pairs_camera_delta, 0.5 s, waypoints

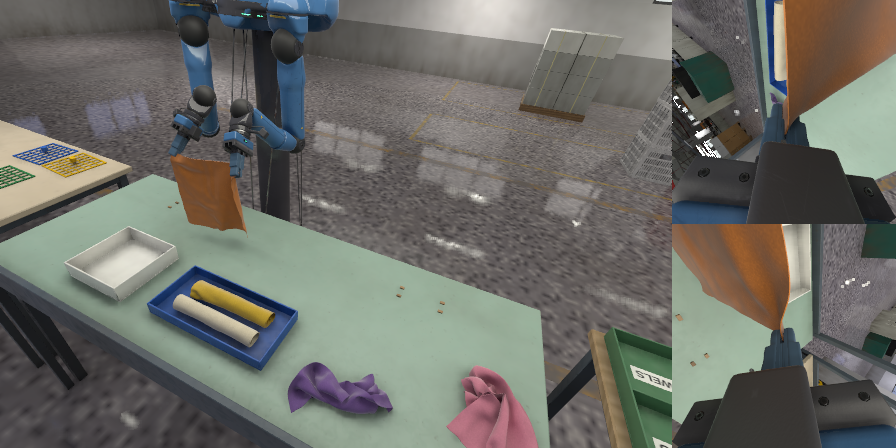R -559 -246 1129, -45 89 -4, -22 -16 -96, 2. L -322 -164 1049, -3 98 -20, 39 20 90, 6. Base. Camera 824, 8 -81 -58

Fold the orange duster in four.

R: position x=+0 y=+0 z=+0 rotation rx=+0.0 ry=+0.0 rz=-0.1 grip=-2 | L: position x=+0 y=+0 z=-1 grip=-6 | base forward=+0 left=+0 turn_left=+0.0
